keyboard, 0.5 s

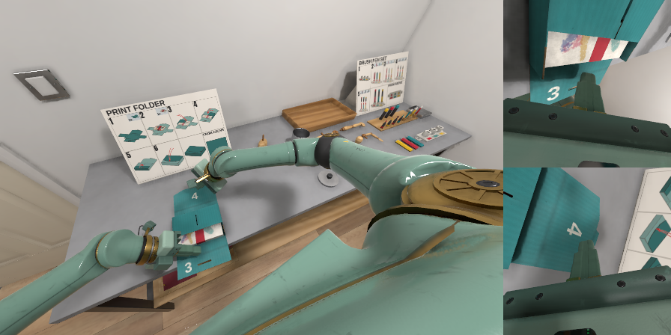R -198 523 359, -59 79 15, -67 -59 45, 0. L -169 554 140, 71 69 15, 63 -71 32, 0. Base. Camera 581, 0 76 65, 100 0 0

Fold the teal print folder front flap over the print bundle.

R> a30 f13 w33 k14 e12 j7
